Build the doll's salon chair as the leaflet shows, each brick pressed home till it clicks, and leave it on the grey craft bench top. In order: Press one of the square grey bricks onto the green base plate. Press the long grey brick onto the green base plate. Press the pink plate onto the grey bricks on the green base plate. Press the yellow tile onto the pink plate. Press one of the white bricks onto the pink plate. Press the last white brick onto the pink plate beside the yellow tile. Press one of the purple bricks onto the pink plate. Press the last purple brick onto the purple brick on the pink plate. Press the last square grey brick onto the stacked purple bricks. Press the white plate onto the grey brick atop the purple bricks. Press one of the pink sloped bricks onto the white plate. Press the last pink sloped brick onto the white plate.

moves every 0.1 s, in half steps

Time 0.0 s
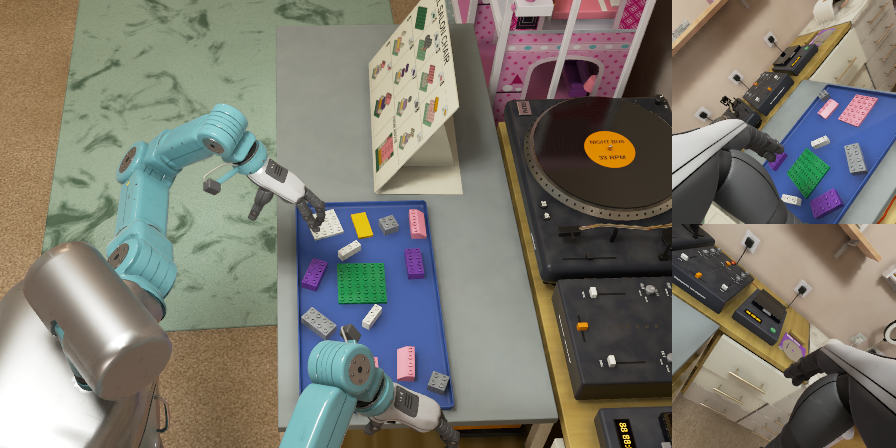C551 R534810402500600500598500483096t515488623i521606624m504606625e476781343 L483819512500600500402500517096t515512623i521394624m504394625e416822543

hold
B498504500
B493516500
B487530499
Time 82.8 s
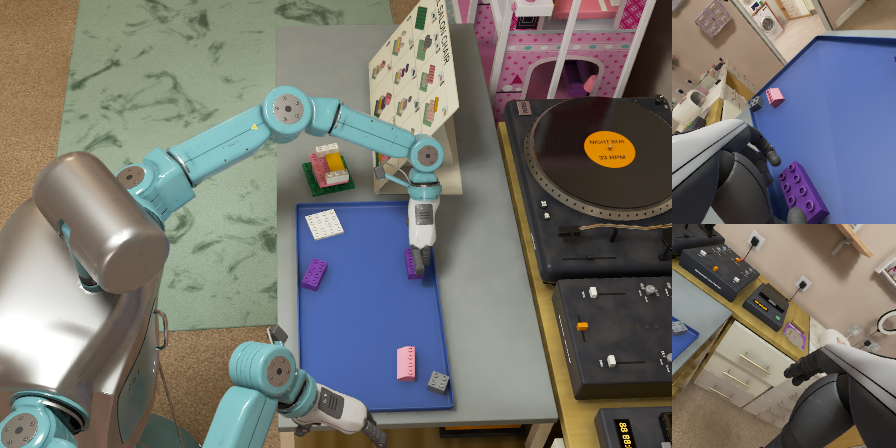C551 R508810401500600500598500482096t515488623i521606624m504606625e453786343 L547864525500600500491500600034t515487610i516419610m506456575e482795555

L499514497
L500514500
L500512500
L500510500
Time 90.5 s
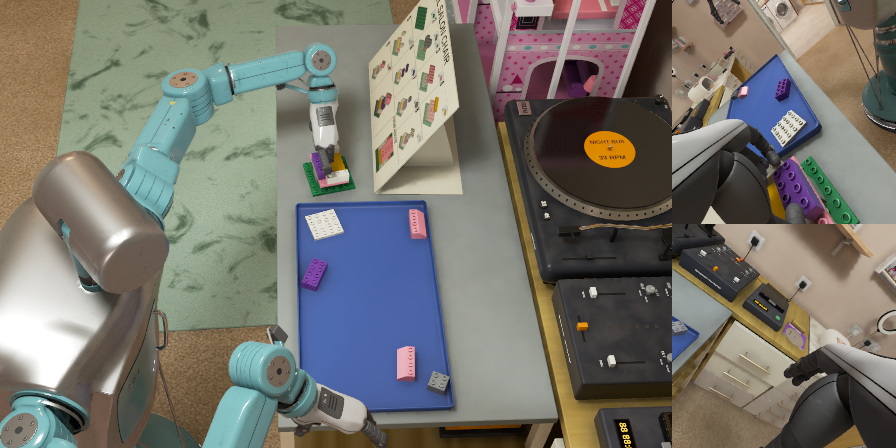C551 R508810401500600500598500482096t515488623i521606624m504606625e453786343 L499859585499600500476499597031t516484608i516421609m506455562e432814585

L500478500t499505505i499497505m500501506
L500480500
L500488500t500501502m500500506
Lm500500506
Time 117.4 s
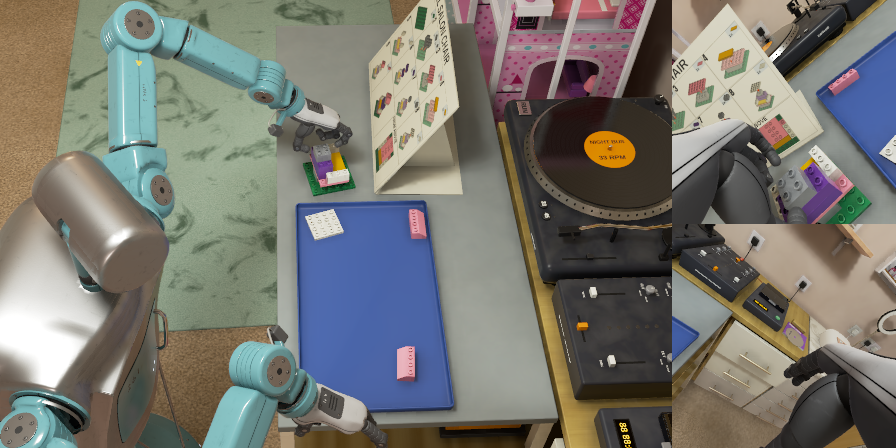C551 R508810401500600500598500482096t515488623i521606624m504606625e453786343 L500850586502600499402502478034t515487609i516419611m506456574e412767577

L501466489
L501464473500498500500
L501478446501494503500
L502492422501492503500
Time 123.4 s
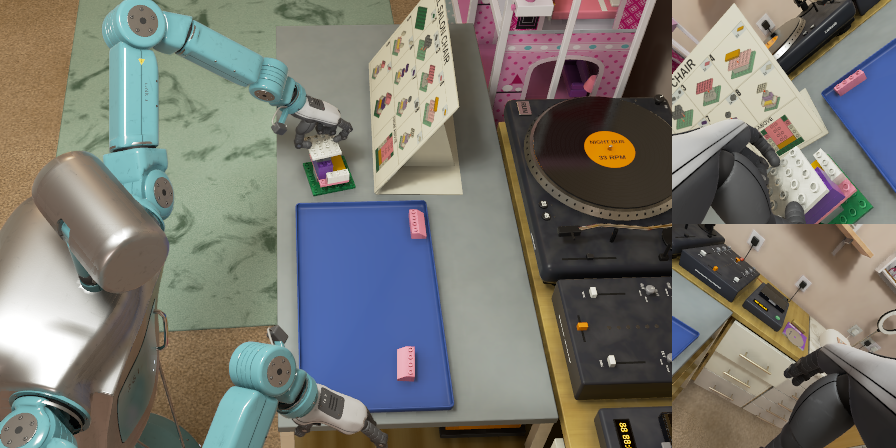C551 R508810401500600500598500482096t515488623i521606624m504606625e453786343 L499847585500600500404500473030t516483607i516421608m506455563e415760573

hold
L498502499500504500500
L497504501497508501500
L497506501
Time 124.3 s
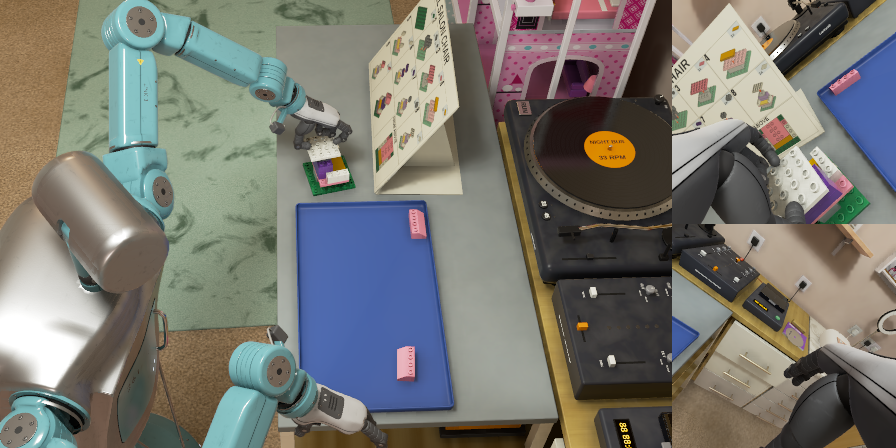C551 R508810401500600500598500482096t515488623i521606624m504606625e453786343 L499848585500600499403499476030t516483607i516421608m506455563e414763575

L499500497
hold
L501500498500502500500
hold
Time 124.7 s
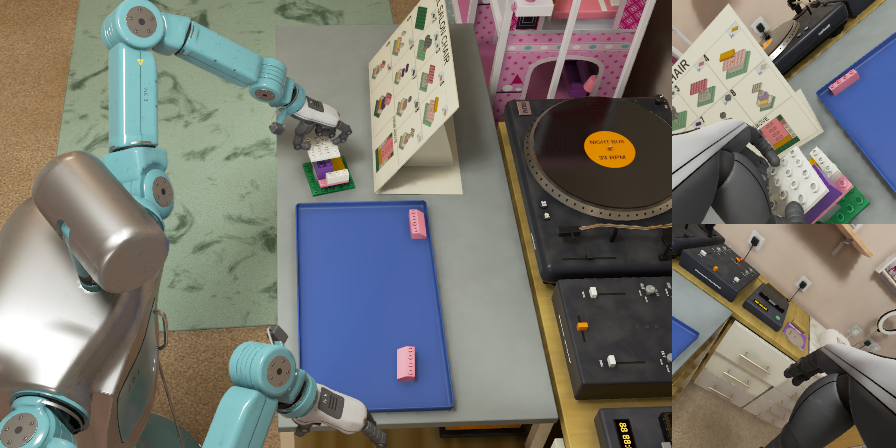C551 R508810401500600500598500482096t515488623i521606624m504606625e453786343 L499848585500600499403499477030t516483607i516421608m506455563e414763575

L499502502
hold
hold
hold
L500508500
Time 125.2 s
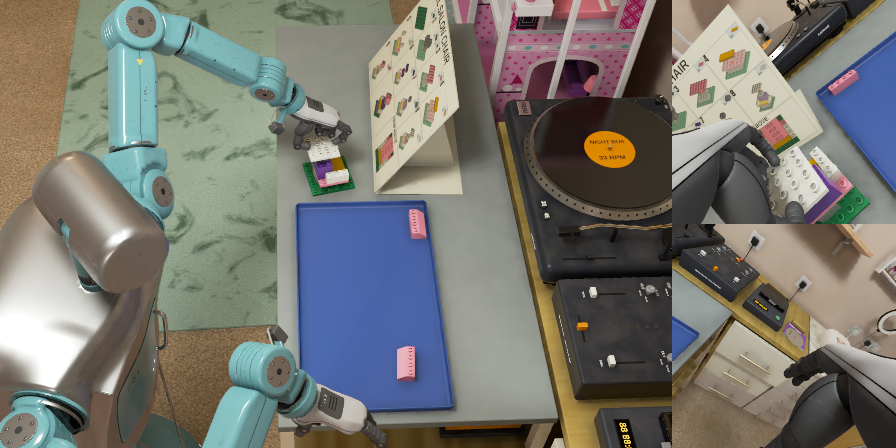C551 R508810401500600500598500482096t515488623i521606624m504606625e453786343 L499848585500600499403500477030t516483607i516421608m506455563e414763575

L500514500501500503500
L500518500
L502520501498500504500
hold
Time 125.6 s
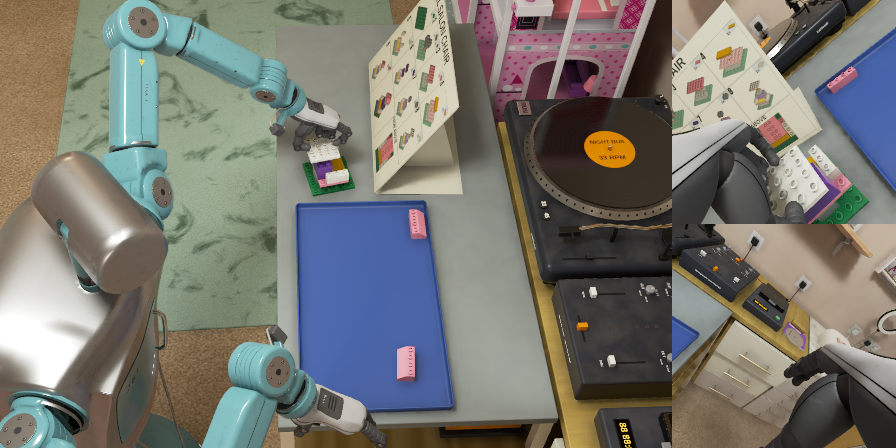C551 R508810401500600500598500482096t515488623i521606624m504606625e453786343 L499849585499600499403499477030t516483607i516421607m506455563e415763575

L500512500499500502500
L500506500500500500500
L500498500501500498500
hold
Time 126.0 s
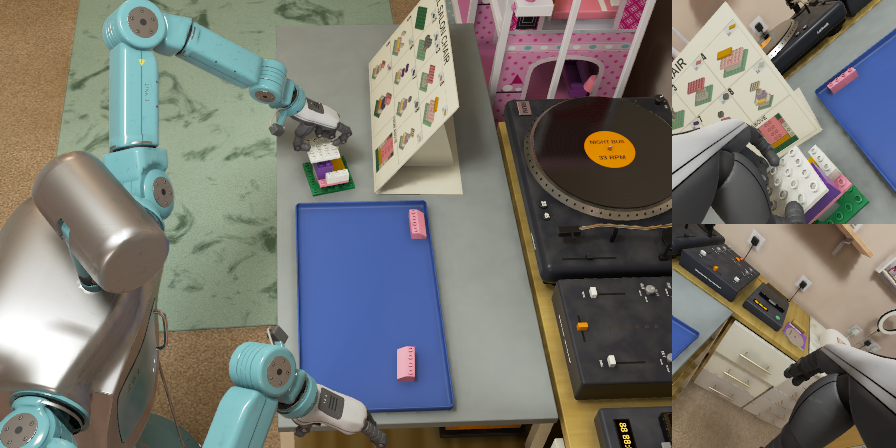C551 R508810401500600500598500482096t515488623i521606624m504606625e453786343 L499849585499600499403499477030t516483607i516421607m506455563e415763575

L500498500
hold
Lt498494498
Lt499496499i501506499
Lt500499500i501502500
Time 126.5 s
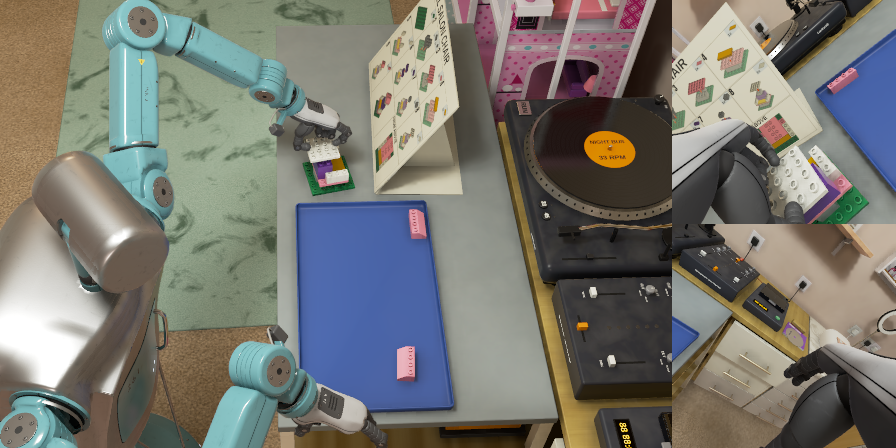C551 R508810401500600500598500482096t515488623i521606624m504606625e453786343 L499849585499600500403499477030t515483607i516421608m506455563e415763575

L500496500t501501500i500500501
Li499498502
Lt500502501i499497504
Lt499504504i499496506m500500501
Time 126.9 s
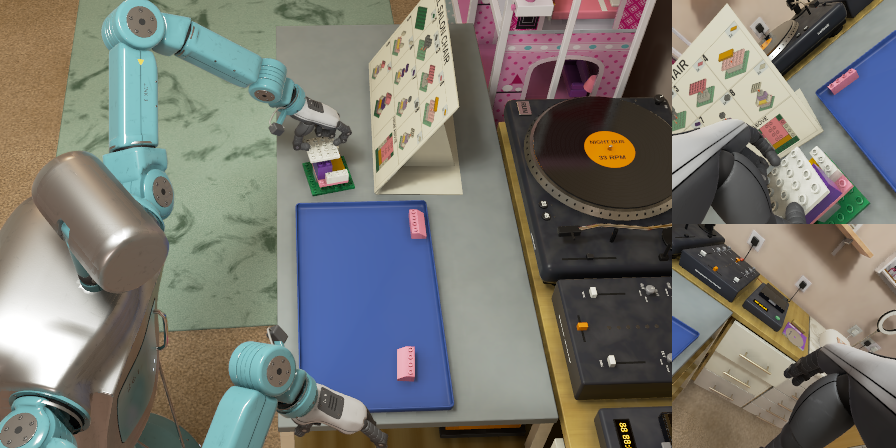C551 R508810401500600500598500482096t515488623i521606624m504606625e453786343 L499849585500600500403499477031t516484607i515419610m506455563e414762575

Lt499505505m500501505
hold
Lt500502503i500497502m500501505
L500504500i500496502m500500502
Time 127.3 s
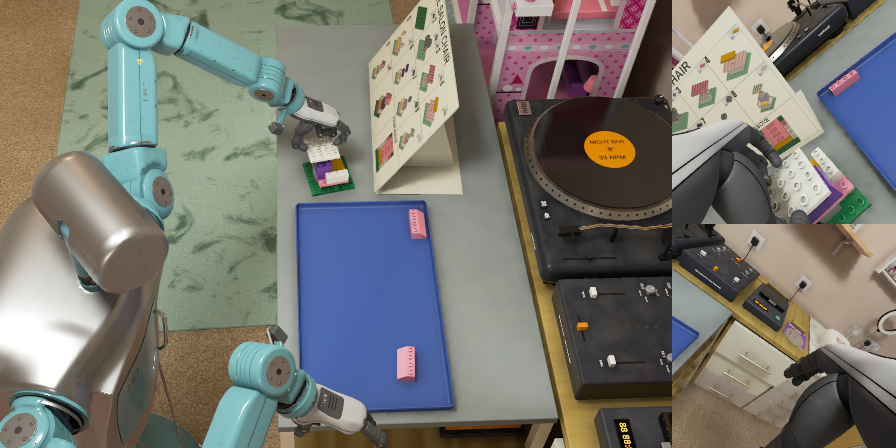C551 R508810401500600500598500482096t515488623i521606624m504606625e453786343 L499848585500600500403500477036t515489613i515419614m506456568e414762574

L500498500t500501501i500495502
L500490500
L500482500i500499500m500500502
L500478500i500502499m500500504
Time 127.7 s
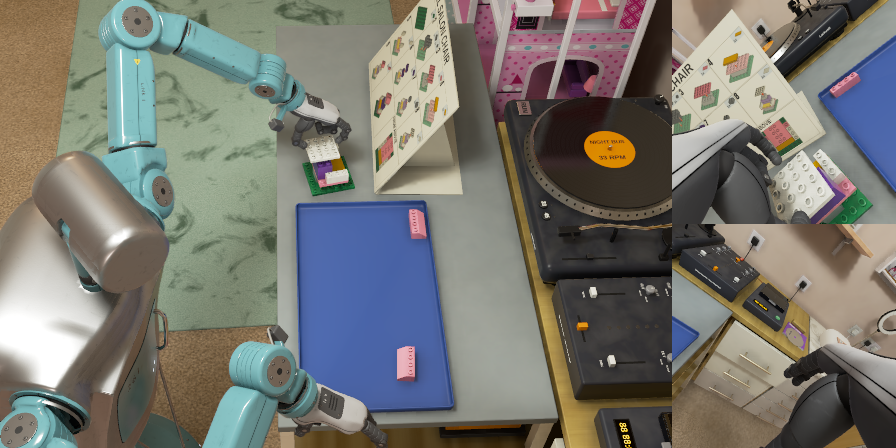C551 R508810401500600500598500482096t515488623i521606624m504606625e453786343 L499845585500600500403500477039t515490613i515415615m506456569e413762574

L500480500m500500505
L500488500
hold
Lm500500501
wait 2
Lt500501502i500497503m500500504
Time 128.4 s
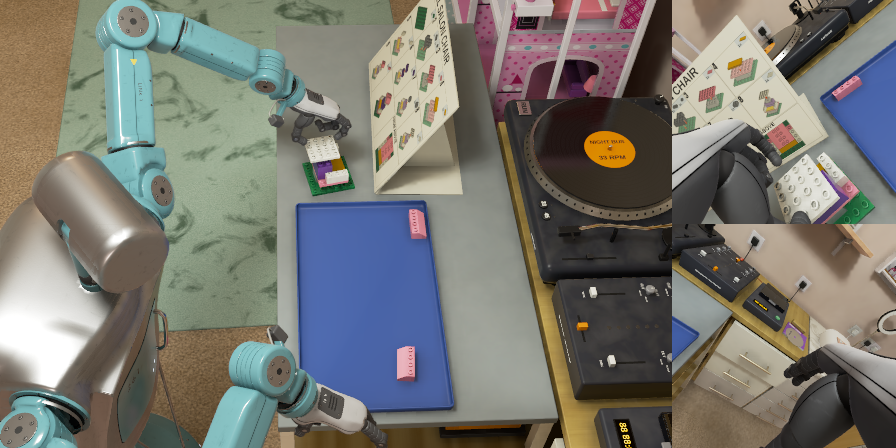C551 R508810401500600500598500482096t515488623i521606624m504606625e453786343 L499843585500600500403499477038t515490613i515417615m506456574e411762574

Lt501508508i501490509m499499521
Lt501515510i504482510m498478542
Lt497519507i505482506m498445546
Lt499514503i505491502m499445531
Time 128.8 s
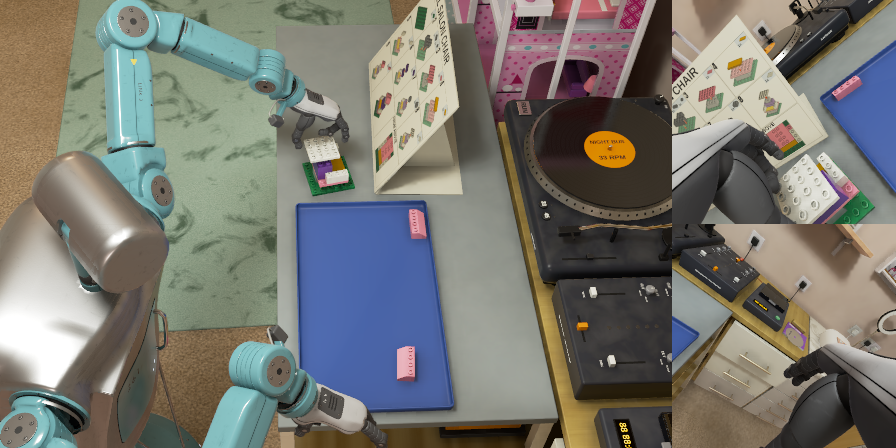C551 R508810401500600500598500482096t515488623i521606624m504606625e453786343 L499843585500600500403499477070t516504623i518399625m504439615e411762574

Lt500508500i503495500m500458511
Lt501503500m500480500
hold
Lt500501500
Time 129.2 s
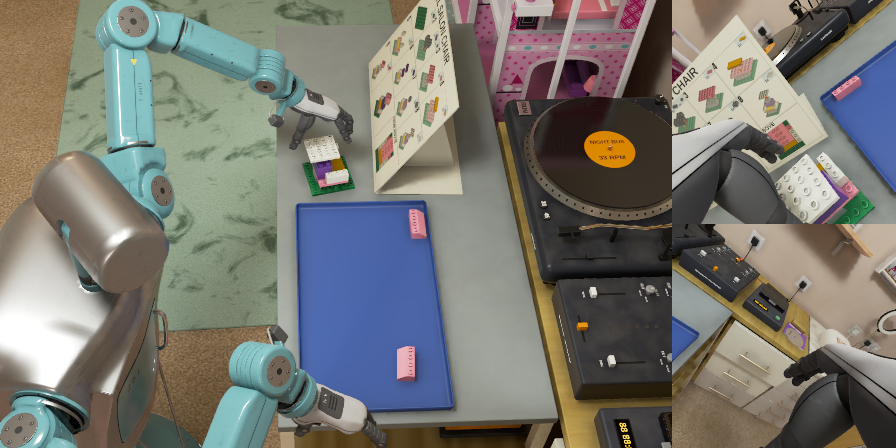C551 R508810401500600500598500482096t515488623i521606624m504606625e453786343 L499843585500600500403499477096t515512623i521395625m504395626e411762574

Le494510503
Le484530514
Le476546524
Le475552525
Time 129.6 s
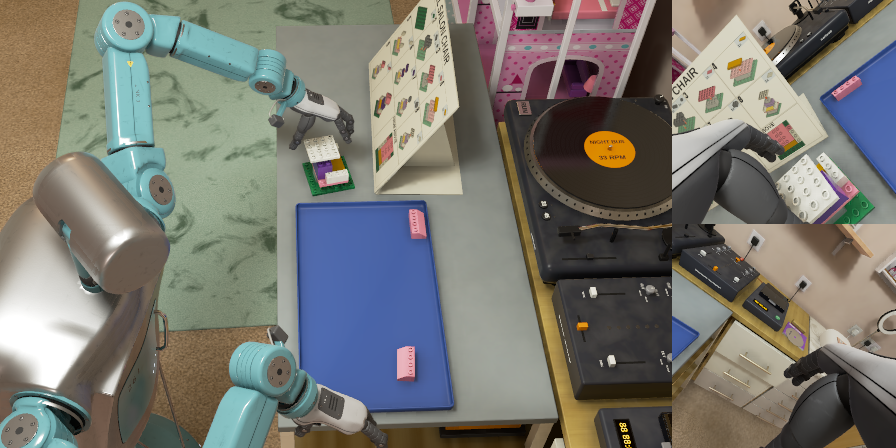C551 R508810401500600500598500482096t515488623i521606624m504606625e453786343 L499843585500600500403500477096t515512623i521395625m504394625e408768577

Le479554523
Le483556520
Le485556519
Le487554516
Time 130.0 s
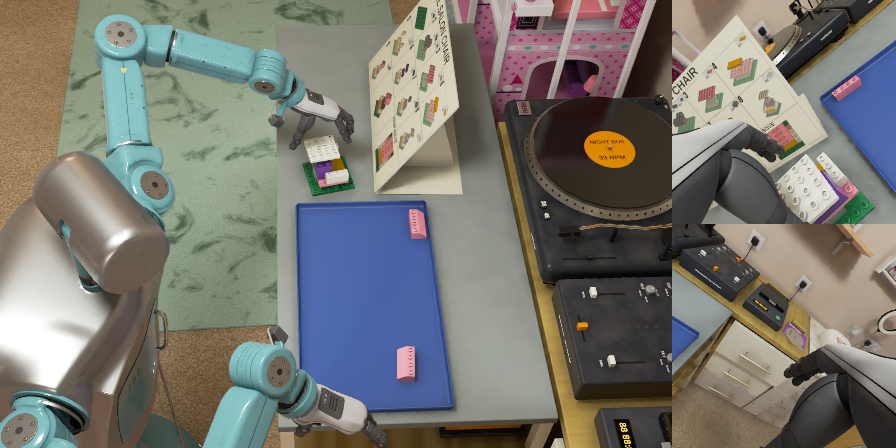C551 R508810401500600500598500482096t515488623i521606624m504606625e453786343 L499843585500600500403500477096t515512623i521395625m504394625e404779581

Le491554513
Le493554512
L502500501500500500500e496552512
Le500552509
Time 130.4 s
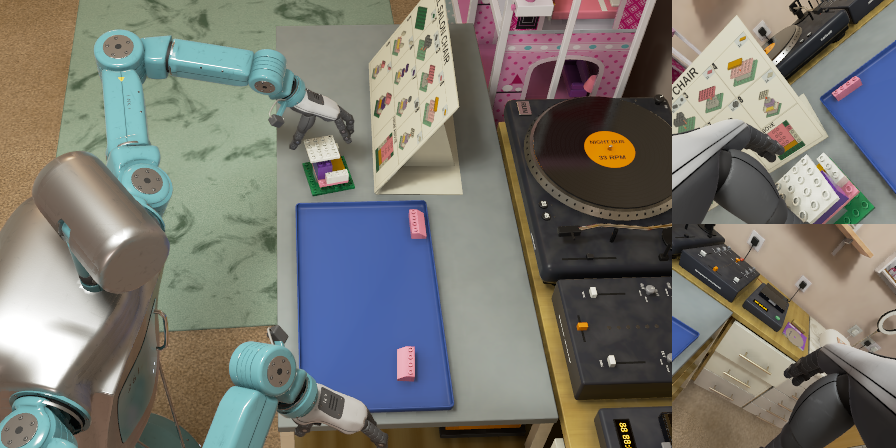C551 R508810401500600500598500482096t515488623i521606624m504606625e453786343 L499843585500600500403500477096t515512623i521395625m504394625e403791584

Le499552506
Le502552505
Le503546504
Le505546503
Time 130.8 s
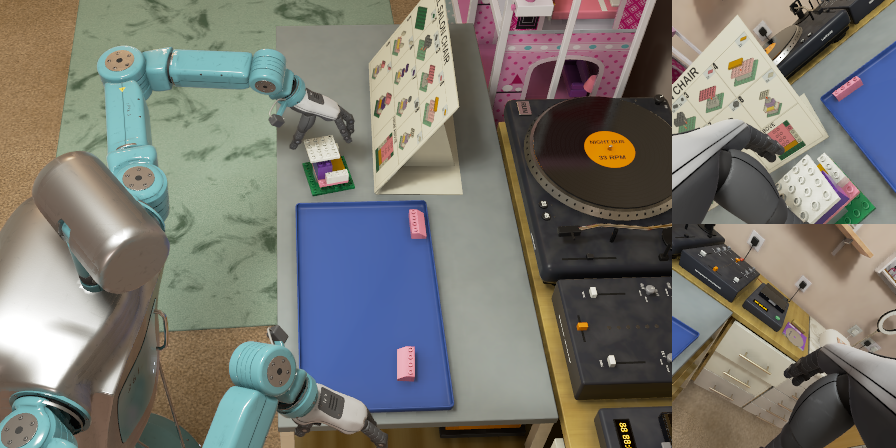C551 R508810401500600500598500482096t515488623i521606624m504606625e453786343 L499843585500600499403500477096t515512623i521395625m504394625e403801585

Le506548501
Le509548500
Le512546499
Le512544499
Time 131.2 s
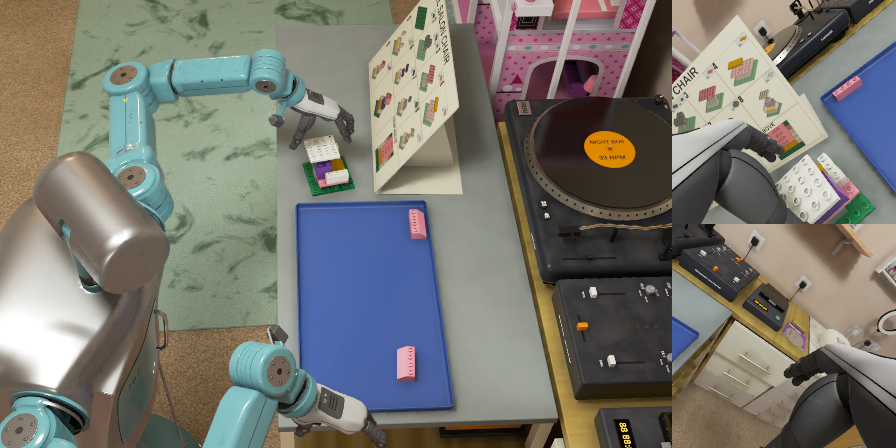C551 R508810401500600500598500482096t515488623i521606624m504606625e453786343 L499843585500600499403500477096t515512623i521395625m504394625e405811585

Le512544495
Le514550494
L500498496t500494501i500505501m500505500e516538495
L503494490500498500500t500488501i500510501m500510500e512510499
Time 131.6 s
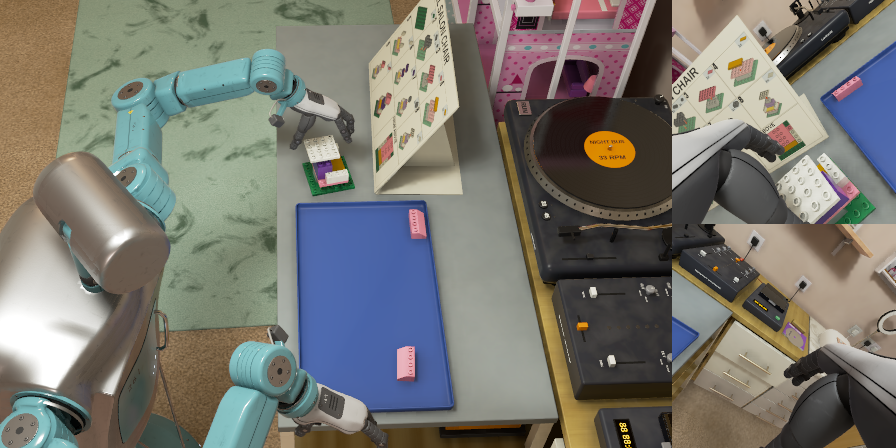C551 R508810401500600500598500482096t515488623i521606624m504606625e453786343 L499843585500600499403500477096t515512623i521395625m504394625e408821584

L509496475500492500500t500487501i500511500m500512500e507490504
L519496447500484500500t500496501i500499499m500499500e519480508
L527498424500476500500t500487502i500503501m500502500e543476509
L533498407500470500500t500504500i500502500m500504500
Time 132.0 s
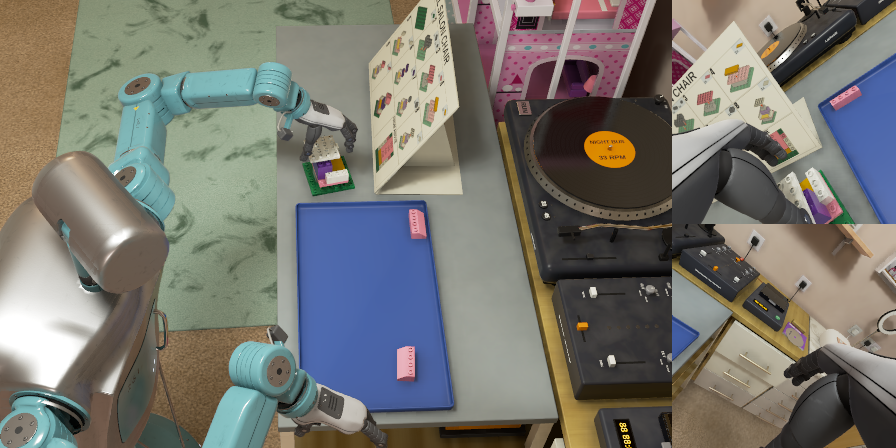C551 R508810401500600500598500482096t515488623i521606624m504606625e453786343 L502842575500600500406500467082t515499626i521403626m504401625e413817585

L535500399500468500500t500503498i500503500m500505500
L536504397500468500500t500504498m500504500
L536508397500466500500t500500499i500500499
L536514397498466499500t500497500
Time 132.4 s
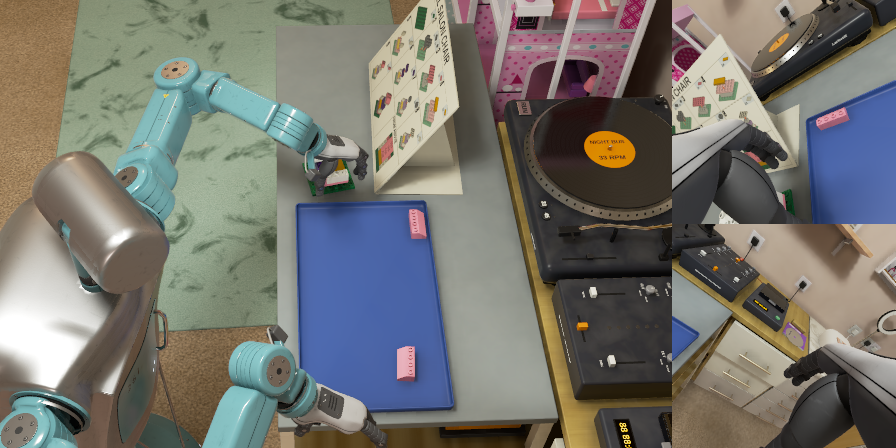C551 R508810401500600500598500482096t515488623i521606624m504606625e453786343 L510843554499600500416500445078t515500625i521407626m504407625e433806586

L538518398498468499500t500486501i500509501m500506500
L535522399500468500500t500499500i501500500m500501500e630440446
L535520399500468500500i500499500m500499500e628440429
L535520399498468499500t500506499m500497500e619450416
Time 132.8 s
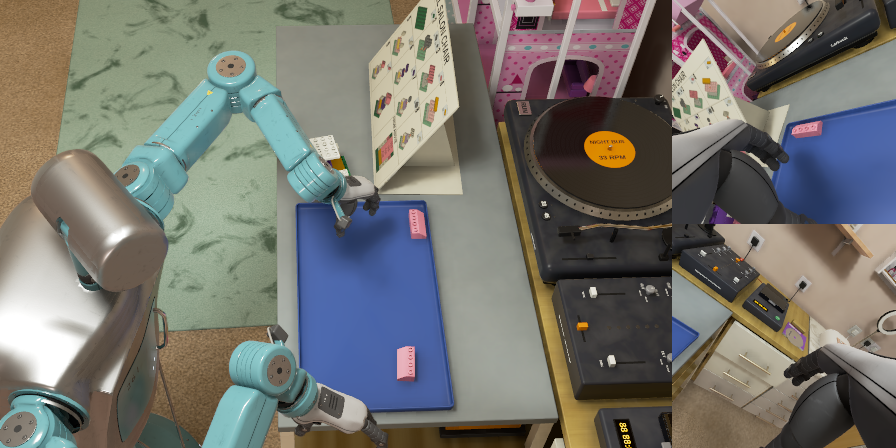C551 R508810401500600500598500482096t515488623i521606624m504606625e453786343 L517847532500600500431500427071t515496625i521410626m504409625e460794575

L537520400498468499500
L538520398500468500500
L534520396500468500500
L534520396500468500500e575484379
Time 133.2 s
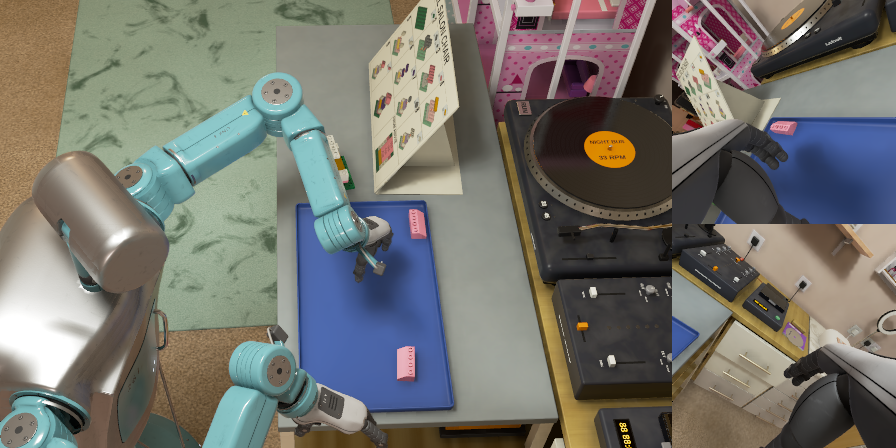C551 R508810401500600500598500482096t515488623i521606624m504606625e453786343 L525851511499600500451500413076t515499624i521408626m504408625e482790553

L535520399498468499500e561484376
L535518399499468497500e549498377
L535520399500470500500e538506371
L538520398500470500500e527512367
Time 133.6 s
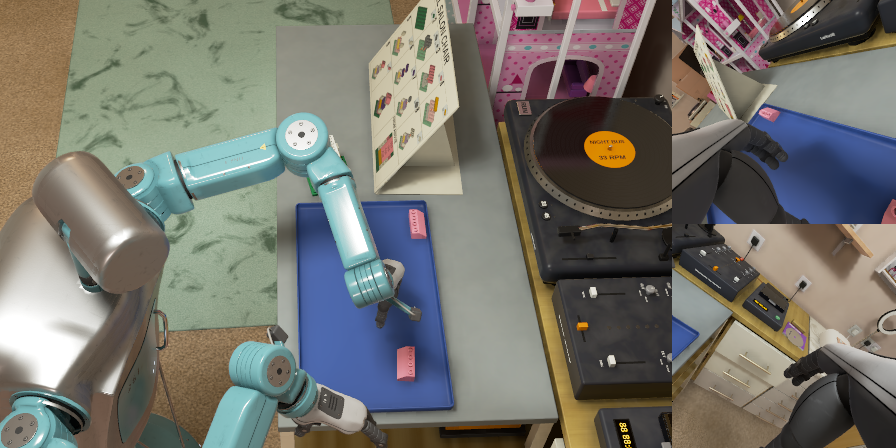C551 R508810401500600500598500482096t515488623i521606624m504606625e453786343 L531855492500600500470500405076t515499624i521408626m504408625e493789526

L536520401499470497500
L532520408499472497500
L527516424500476500500
L517510450500484500500
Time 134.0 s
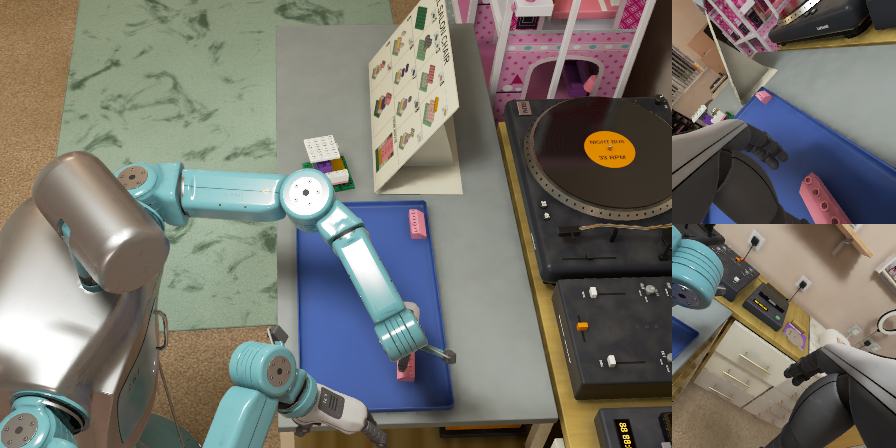C551 R508810401500600500598500482096t515488623i521606624m504606625e453786343 L539859472499600500491500400076t515499624i521408626m504408625e495796500

L510506476499492497500
hold
L502502501
hold
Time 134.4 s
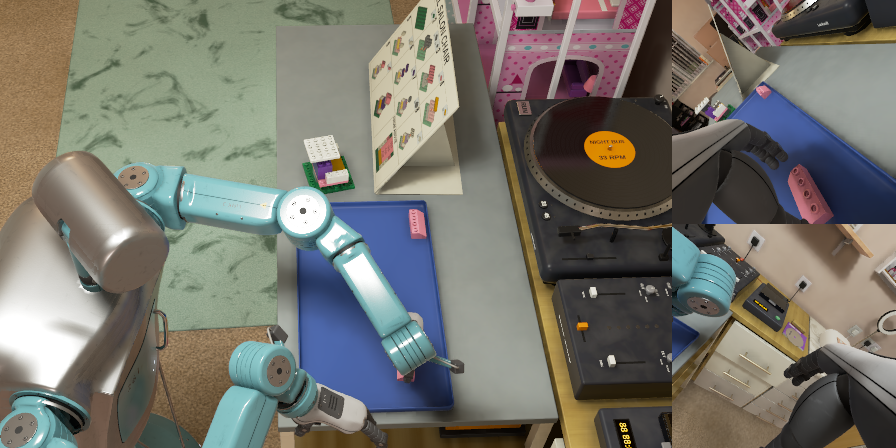C551 R508810401500600500598500482096t515488623i521606624m504606625e453786343 L540861467500600500496500400076t515499624i521408626m504408625e494798495

L500500500
L500504500
L500516500
L499526502
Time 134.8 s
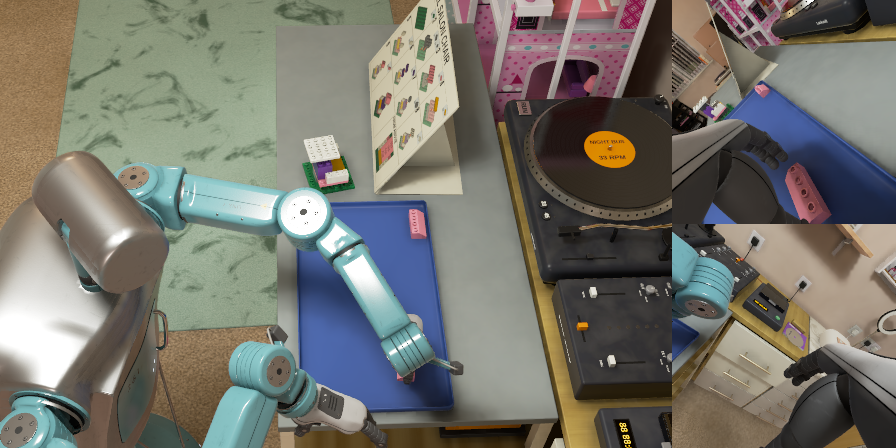C551 R508810401500600500598500482096t515488623i521606624m504606625e453786343 L540862467500600500496500400076t515499624i521408626m504408625e494799495

L499530502
L499526502
hold
L500504500
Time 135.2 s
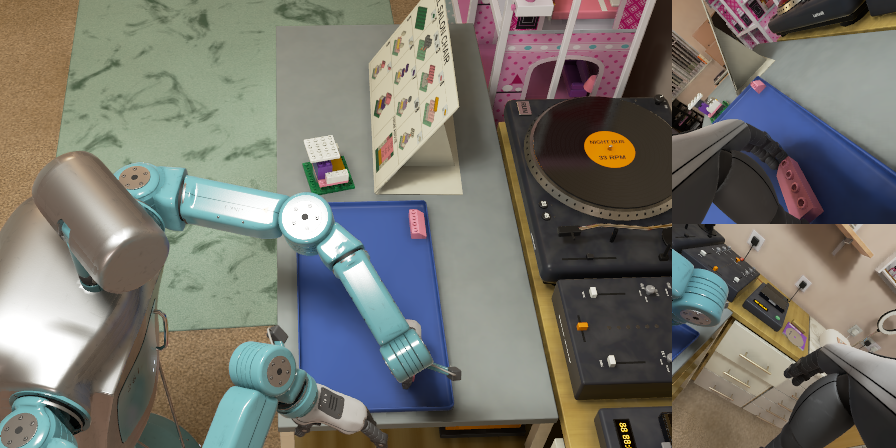C551 R508810401500600500598500482096t515488623i521606624m504606625e453786343 L540867467500600500496500400076t515499624i521408626m504408625e494802495

L500500500
hold
Lt500495500i500504500m500504500
Lt500489500i500509500m500510500
L499500497t500488500i500511500m500511500
Li500504500m500502500
Lt501479498i500512499m500505499
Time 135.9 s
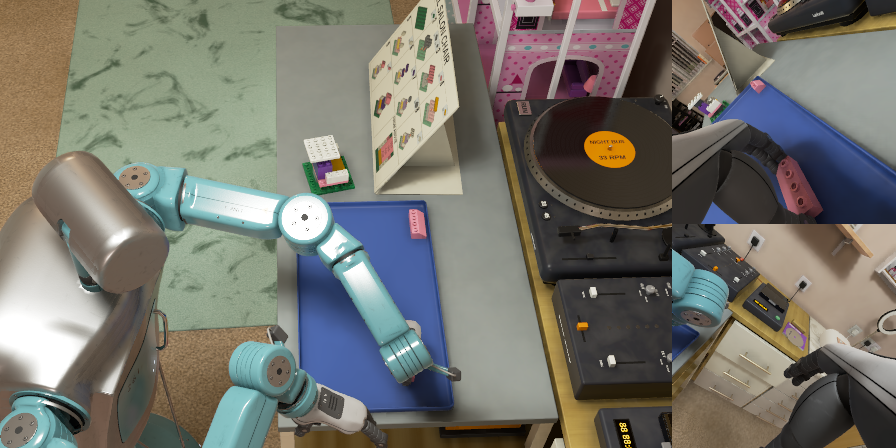C551 R508810401500600500598500482096t515488623i521606624m504606625e453786343 L540867467500600500496500400060t515491624i521416626m504416626e494802495

Lt502464493i500521497m500510498
L500494500t503461490i499526496m500514497
L500478500t503461490i499528495m500516497
L500462504500502500500t503464491i499526495
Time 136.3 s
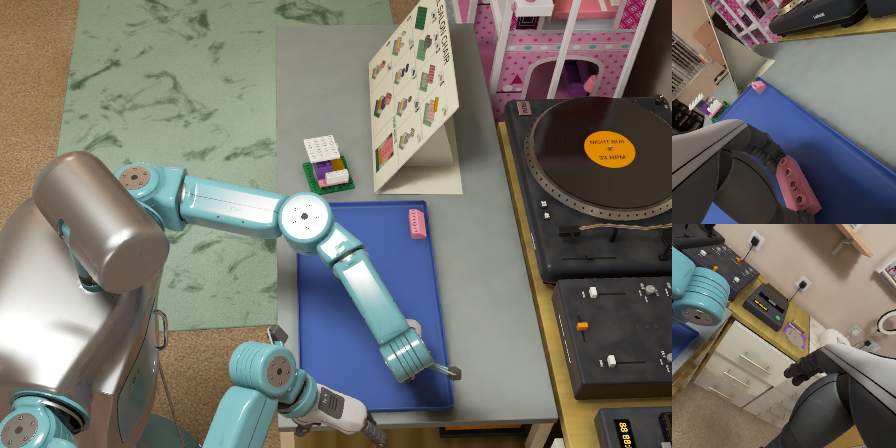C551 R508810401500600500598500482096t515488623i521606624m504606625e453786343 L540865467500600500496500400057t515488624i521416625m504415625e494801495

L495452513500504500500t502467493i500523497m500514498e502464526
L490454533500510500500t502472494i500520497m500511498e504452548
L480466564500518500500t501478497i500515499m500509499e503446585
L472478587500526500500t501483498i500512499m500507499e495440608
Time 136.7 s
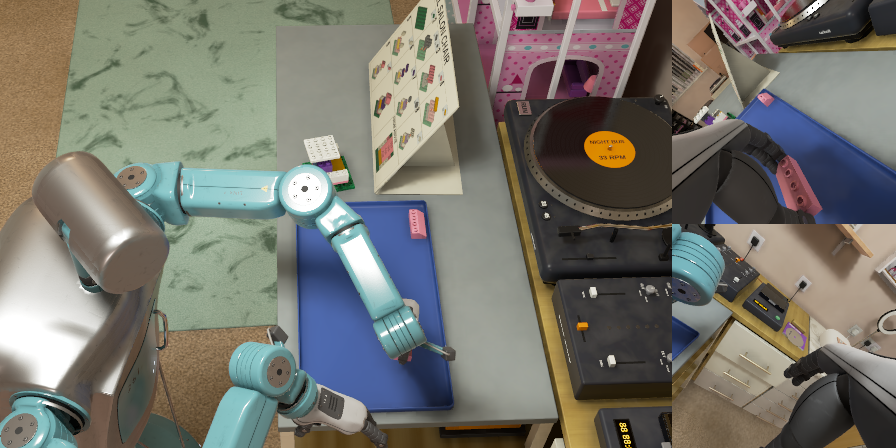C551 R508810401500600500598500482096t515488623i521606624m504606625e453786343 L538856474501600500489500401058t515489625i521416625m504416625e495791506

L466482600499528502500t501486499i500509500m500506500e485446619
L464482603501530503500t501487499i500508500
L463482605501532503500t501484498i500510499m500506499
L463482605502532501500t501476496i500515498m500509498
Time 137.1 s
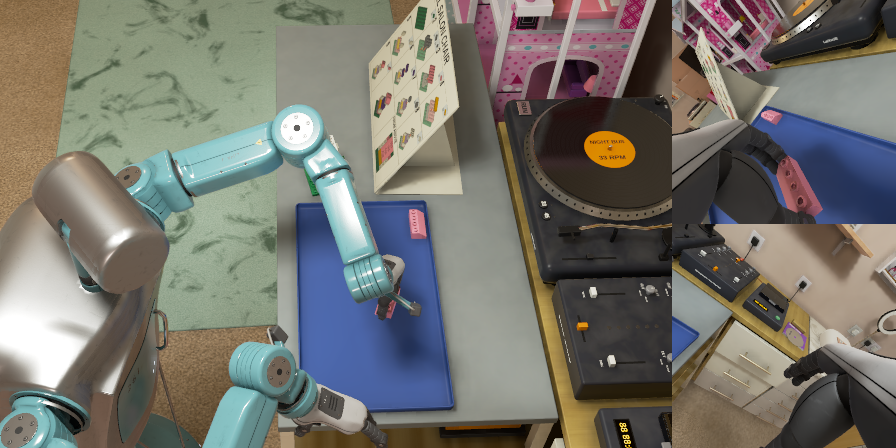C551 R508810401500600500598500482096t515488623i521606624m504606625e453786343 L531853495500600500467500406059t515490625i521416626m504416626e490782532

L462482602500530500500t502470495i499519498m501511498
L462482602499530502500
L463482605501530503500t501471495
L466480604502530501500t501472495i500517498m500510498
